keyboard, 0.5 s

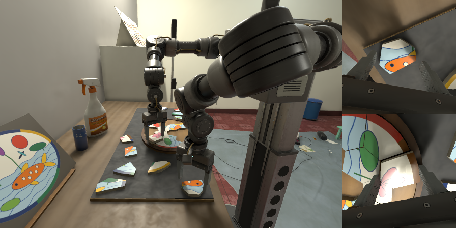R -69 396 776, 0 100 0, -83 0 -56, 74. L 81 401 471, 0 100 0, -82 0 58, 84. Camera 449, 1 34 94, 100 -2 0

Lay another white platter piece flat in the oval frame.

R> d5 f8 w1 z10 L> f13 x16
